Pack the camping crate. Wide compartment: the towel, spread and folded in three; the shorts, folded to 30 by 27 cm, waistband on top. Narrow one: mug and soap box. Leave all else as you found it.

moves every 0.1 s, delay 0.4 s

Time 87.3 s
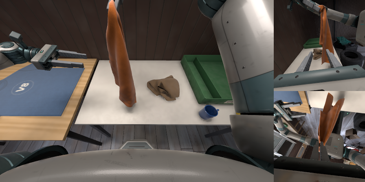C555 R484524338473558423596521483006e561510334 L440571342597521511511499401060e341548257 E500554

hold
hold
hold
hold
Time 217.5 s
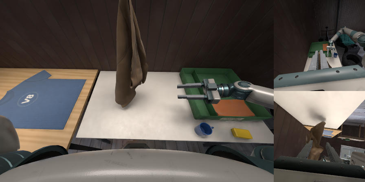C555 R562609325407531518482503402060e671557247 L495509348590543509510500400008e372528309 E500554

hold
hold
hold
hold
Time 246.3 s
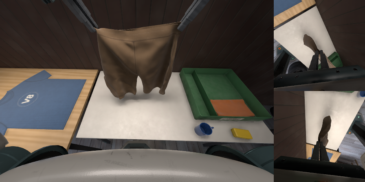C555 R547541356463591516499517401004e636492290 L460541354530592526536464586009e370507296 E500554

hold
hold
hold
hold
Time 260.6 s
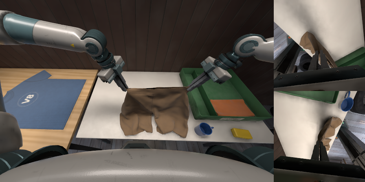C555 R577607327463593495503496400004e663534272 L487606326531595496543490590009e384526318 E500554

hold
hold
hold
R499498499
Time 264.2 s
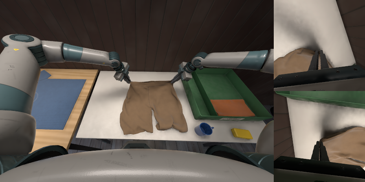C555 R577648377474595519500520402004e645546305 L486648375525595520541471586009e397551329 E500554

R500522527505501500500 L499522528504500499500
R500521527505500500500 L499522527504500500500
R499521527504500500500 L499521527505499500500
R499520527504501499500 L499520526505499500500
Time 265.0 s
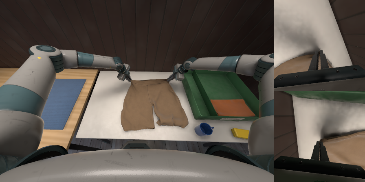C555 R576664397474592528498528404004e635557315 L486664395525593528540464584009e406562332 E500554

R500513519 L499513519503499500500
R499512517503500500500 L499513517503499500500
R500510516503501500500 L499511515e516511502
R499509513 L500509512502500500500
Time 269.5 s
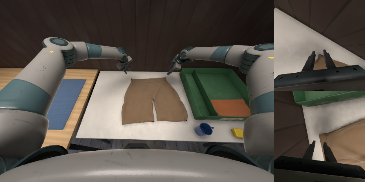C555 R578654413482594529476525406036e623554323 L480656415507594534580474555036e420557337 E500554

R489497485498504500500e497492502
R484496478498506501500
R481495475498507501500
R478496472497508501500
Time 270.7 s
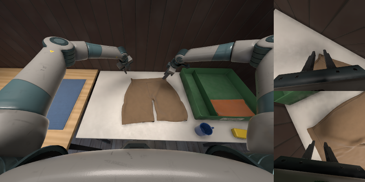C555 R564652395485595526458517411040e625546323 L480655415506594534580475554036e421557337 E500554

R465498458495512502500
R465498458495512502500
R465498458495511502500
R465499457494512503500
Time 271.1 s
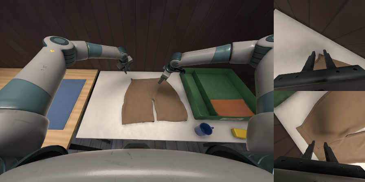C555 R552652381486596522446511417040e624546323 L480656415506594534580475554036e421556337 E500554

R465500458494512503500
R465500458495512502500
R465500458495512501500e475506514
R465500458495512501500e471505515
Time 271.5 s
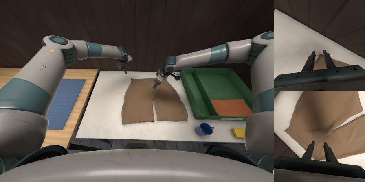C555 R541651366487597519434506425040e621545325 L480655415506594534580475554036e421556337 E500554

R465501459495513500500e471509515
R465502458495513500500e469511515
R465502458495513500500
R465502459495512501500
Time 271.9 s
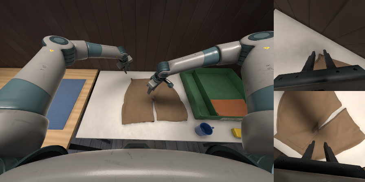C555 R529651352487598515424500435040e614548329 L480655415506594534580475554036e421556337 E500554

R464503459494512501500
R464503459494512501500
R465503460495513500500
R466504461495512500500e461516509
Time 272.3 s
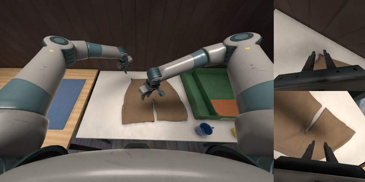C555 R517652338489599511415496448040e603551334 L480655415506594534580475554036e421556337 E500554

R467504463496511500500
R470504466496510501500
R472504468496510501500
R475504472496509501500
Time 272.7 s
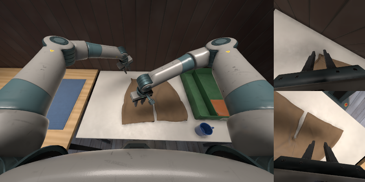C555 R506653326490599507409493460040e591557338 L480655415506594534580475554036e421556337 E500554

R477503474497508500500
R480503477497507500500
R483502480498506500500
R489502486498504501500
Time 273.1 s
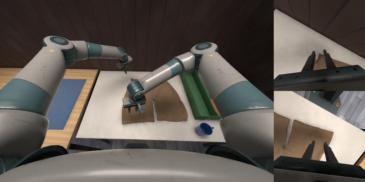C555 R495655312490599503404491474040e578563340 L481656415506594534580475554036e421556337 E500554

R494500493
hold
hold
hold
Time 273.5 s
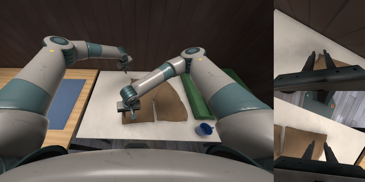C555 R488657305490600500402491483040e569568340 L481656415506594534580475554036e422556337 E500554

hold
hold
R501500499
R502500499
hold
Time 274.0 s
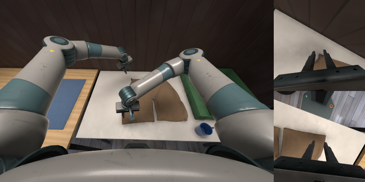C555 R487657304490599500402490484040e567569340 L481656415506594534580475554036e421556337 E500554

hold
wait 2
L499498499 B500500499
R499499499 L497498498 B500500498
R498499499 L495498498500499500500 B499501496
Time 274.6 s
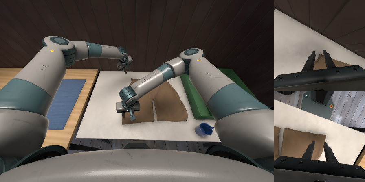C555 R487657304490599500402490484040e568569340 L481656415506594534580475554036e421556337 E500554

R497499499501499500500 L493499498 B499501494
R497500498501498500500 L490499498500498500500 B499502493
R496500499500497500500 L488499498501498500500 B499502492
R496500499 L486499498500497500500 B499502490
R494499499500497500500 L483499498500497500500 B499502488
R494499499500497500500 L482498498500497501500 B499503487
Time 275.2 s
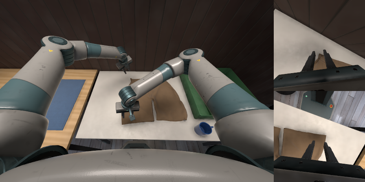C555 R487657304490599500402490484040e567569340 L479655415506594534580475555036e420556337 E500554

R493499499500496500500 L480499497500497501500 B498503485
R492499498500496500500e493496501 L477498497500496500500 B498503484
R492499498500496500500 L475499496500496500500 B498503483
R491499498501496500500 L474498496500495500500 B498504482
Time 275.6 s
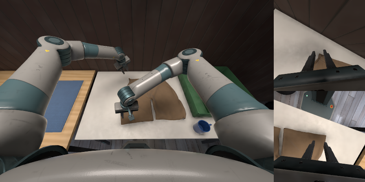C555 R485657304490599499402490481040e566569340 L474655415505594534578475557036e417556336 E500554

R491499498500496500500 L472499495500495500500 B498504480
R490499498500495500500 L471499494500495500500e483498494 B498504479
R490499498500495500500 L469499494500495500500e482496493 B497504479
R490499497500494500500 L469499493500495500500 B497504478
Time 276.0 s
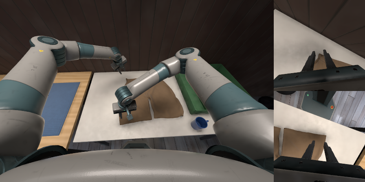C555 R482657304490599499403490476040e562568340 L467655414504594535576475560036e411555334 E500554

R489499496500494500500 L468499492500494500500 B497504477
R489499497500494501500 L467499491500494501500 B497505476
R488499498500494501500 L467499491500494501500 B497505476
R488499497501494500500 L466498490500494500500 B498505476
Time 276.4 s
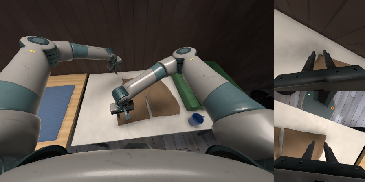C555 R479657303490600498405490471040e559568340 L456656412502594535572475565036e405554332 E500554

R488499496501494500500 L466498489500494500500 B498505476
R489499496500494500500 L465498488500494500500 B497505475
R489500495500494500500 L465499488500494500500e480496489 B497505474
R489499495500494500500 L466498487500494500500e481498487 B497505475
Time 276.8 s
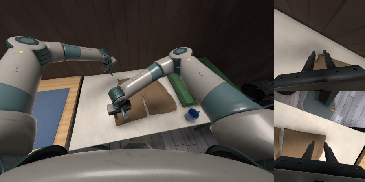C555 R475657303490599497407490464040e555568340 L445656410499594535567475570036e397553328 E500554

R489499495500494500500 L467498487500493500500e481498488 B497505475
R488499495500494501500 L466499486500493501500e480499487 B497505475
R488499494500494501500 L466499485500494501500e481499486 B497505475
R489499494500494500500 L468499485500494500500e481500486 B497505476
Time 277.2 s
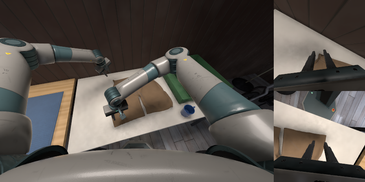C555 R471657301491600497410490457040e550568339 L433656406497594535562475574036e388552323 E500554

R489499494500494500500 L469498485500494500500 B497505477
R490499495500494500500 L470499484500494500500 B497504477
R490499495500494500500 L471499484500495500500 B498504478
R491499495500495501500 L472499484500495500500 B498504479
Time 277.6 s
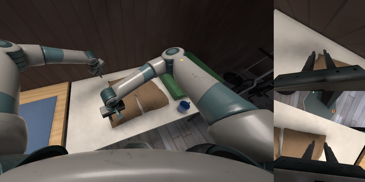C555 R466657300491599496414490451040e546568339 L421656402494594535556475579036e381550318 E500554

R491499495500495501500 L474499485499495500500 B498504479
R492500494500495500500 L475499485499495500500 B497504480
R493499494501495500500 L478498485500495501500e489499489 B498504482
R493499494501496500500 L478498485500495501500e489499489 B498504483
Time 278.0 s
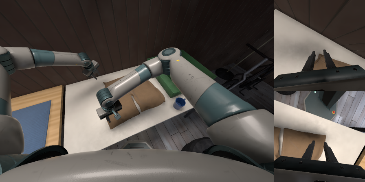C555 R463657298491600495417490444040e542568338 L410656397491594534551474582036e374550313 E500554

R493499495500496500500 L480499487500496500500e491498490 B498503484
R494499496500497500500 L482499488500496500500 B498503485
R495499495500497500500 L485499488500497500500 B499502487
R496499496500497500500 L486498489500497500500 B499502488
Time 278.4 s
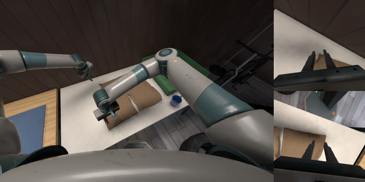C555 R459657297491599495421490440040e538568337 L401656392490594533545475585036e368550307 E500554

R496499496500497500500 L487499490500497500500 B499502490
R497499497 L490498492 B499502491
R497499497500498501500 L491498493500498500500 B499502493
L494498494 B499501494
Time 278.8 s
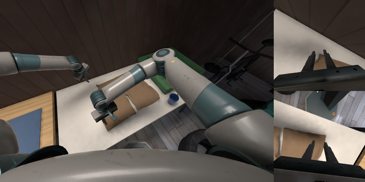C555 R457657295492600495424490436040e535568336 L394656388488594533541475587036e364549303 E500554

R499499498 L496499495 B499501496
R500499498500499500500 B500500498
L499499498
hold
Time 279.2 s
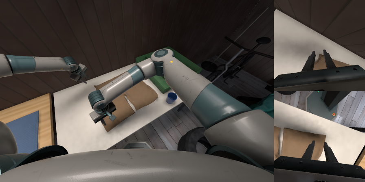C555 R456657295492600495425490434040e534568336 L390656385487594532539475589036e362549299 E500554

hold
hold
L502499499499502500504
R500500498500501500500 L504500500498504501500
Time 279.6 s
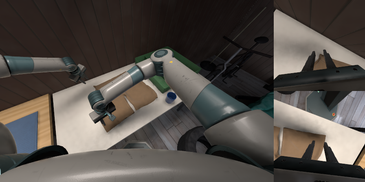C555 R455657294491599494426490433040e534568336 L389656384487594532538475589036e361549298 E500554

R499501497501501499500 L505501501497505501500
R499502497501502499500 L506502500497506501500
R498503496 L506503501497507501500
R498504496501502499500 L507504501496509501500e507506509
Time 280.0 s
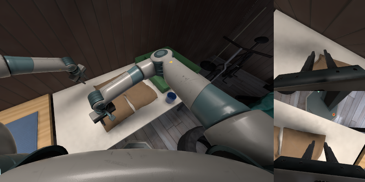C555 R455657294492599494426490433040e534568336 L389656384487594532539475589040e361549298 E500554

R498505496501502499500e495503498 L509505501495510502500e507510509
R499506496501502498500e492505496 L509506501495510502500e507512510
R499507496501502498500e492506496 L509508500495509501500
R498509495501502498500e491505496 L510508501495509501500
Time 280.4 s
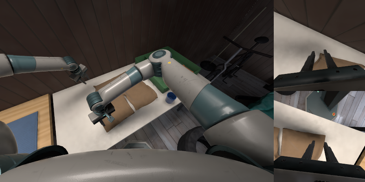C555 R454658293493600495425491434040e532568335 L390657384488595529546479586040e362549300 E500554

R498509496501502499500e492506496 L510509501495510501500
R498510496501502499500 L511509501495510502500
R498510496501502499500 L510510501495510502500
R498510496501502499500 L511510500495510502500
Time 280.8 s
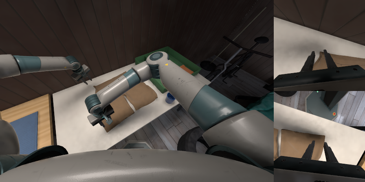C555 R453660292494600496423493436040e529570334 L393660385490596525555485582040e364552303 E500554

R498511496501502499500e494512495 L510511500495510501500
R498512496501501498500e496517494 L511511500495510500500
R499513496501501498500e497522493 L511512500495509500500
R499514496e497523492 L513513500495509500500
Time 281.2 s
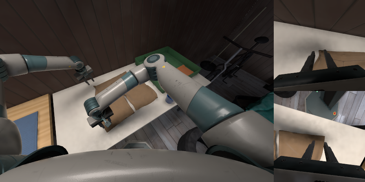C555 R452664291496600497422495438040e526572332 L396663386491598520565491576040e368554307 E500554

R499515497501501499500e498523492 L512514499496508500500
R499514497501501499500e499522492 L512513499496508500500
R499512497501501499500e500522492 L510511499497507500500
R499510498e500519493 L509509498497505500500
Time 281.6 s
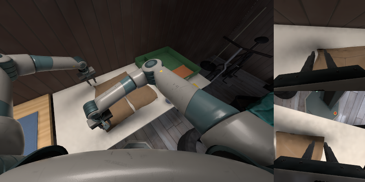C555 R451669290498600498421498439040e524577330 L400668386493599514574496567040e372557311 E500554

R500507498e501512496 L506506499
R501503499501500500500e501507498
L501499499500501500500
hold
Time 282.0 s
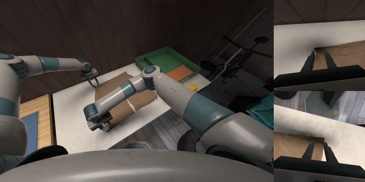C555 R451674289500600499420499440040e524585327 L403673386494599510580499560040e376560314 E500554

hold
R501502499 L501502499
R501505499 L501506499
R501509499 L501509500
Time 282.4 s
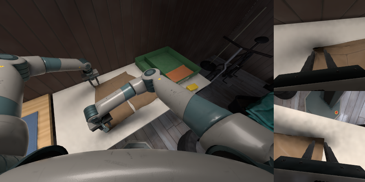C555 R451675289500600500420500440040e524588326 L404675386494599509581500558040e378561315 E500554

R501510499 L500510500
R501510498 L500510500
R501508497 L501509499
R501505498 L501505499
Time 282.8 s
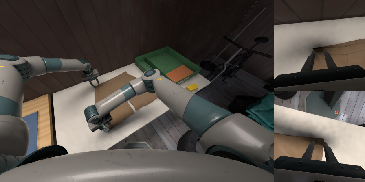C555 R451676289500600500420500440040e524589326 L404676386494599509581500558040e378562315 E500554

L501502499
hold
hold
hold
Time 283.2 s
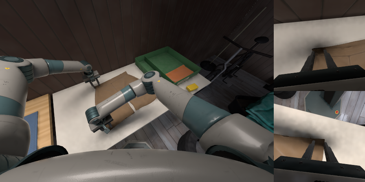C555 R451680289500600500420500440040e524591325 L404680387494599508581500558040e379564316 E500554

hold
hold
L502498499
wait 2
R501500499
R501501499 L501500499
R501502499 L501501499
R501502499 L500502499
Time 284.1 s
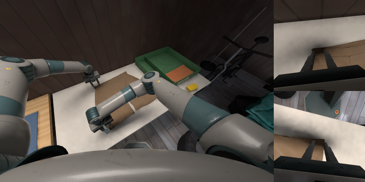C555 R451680289500600500420500440040e524591325 L404680387494599509581500558040e380565316 E500554

R501502499 L500502500
R501503499 L501503500
L501503499
L501501499
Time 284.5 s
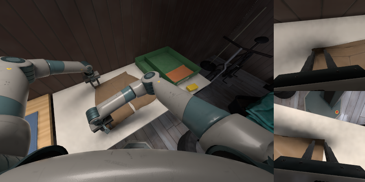C555 R451681289500600500420500440040e524592325 L404681387494599509581500558040e380565316 E500554

hold
hold
R501500499500500500490 L501500499500500500490
R501501499500500500490 L501500499500500500490
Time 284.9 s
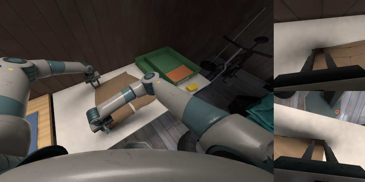C555 R451682289500600500420500440040e524592325 L404682387494599509581500558040e380566316 E500554

R501501499500500500490 L501501499500500500490
R501501499500500500490 L501501499500500500490
R501502499500500500490 L500502499500500500490
R501502499500500500490 L500501499500500500490
R501501499500500500493 L500502499500500500494
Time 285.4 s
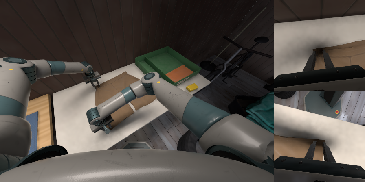C555 R451682289500600500420500440020e524592325 L404682387494599509581500558022e380566316 E500554

R501501499500500500495 L500502499500500500495
R501502499
hold
L500501498
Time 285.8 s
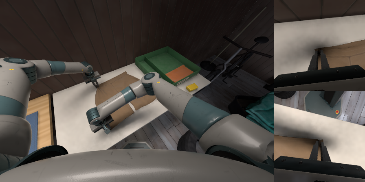C555 R451682289500600500420500440009e524593325 L404682388494599509582500558008e380567317 E500554

hold
L500502498
hold
R501501499
hold
hold
R501502499
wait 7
R501501499
hold
R501502499
hold
hold
hold
hold
hold
R501501499
hold
R501502499
hold
hold
hold
hold
hold
hold
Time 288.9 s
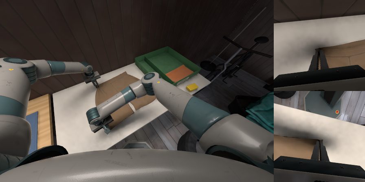C555 R451682289500600500420500440004e524593325 L404682388495599509582499558007e380567317 E500554

hold
hold
R501501499
hold
R501502499
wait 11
R501496499 L500498499501499500500
R501490499 L500494499501499501500
R502483500 L501489499
R503479500 L502485499501500501500
R504476501 L503483500502500501500
R505475501501500499500 L503482500502500501500
R505473502 L504480501502500501500
R506472503 L504479502502500502490
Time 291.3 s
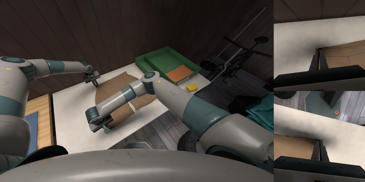C555 R451679289500600500420500440004e525591325 L404680387494599509581499558006e380565316 E500554

R509470505500500499500 L506478503502500502500
R512468507e508479510 L508477504503500502500
R514468508500500499500e510476511 L509476505
R515469509 L510477506503500502500
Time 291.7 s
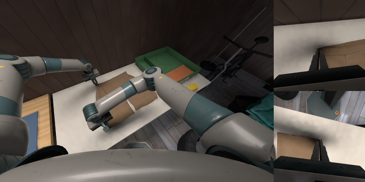C555 R452670290501600501420501440004e525587327 L405674388493599512581499558006e378562315 E500554

R517470510500500499500 L511477507
R519470512501500499500 L513479507503500502500
R521472513 L514479508
R522473513 L515480508503500502500
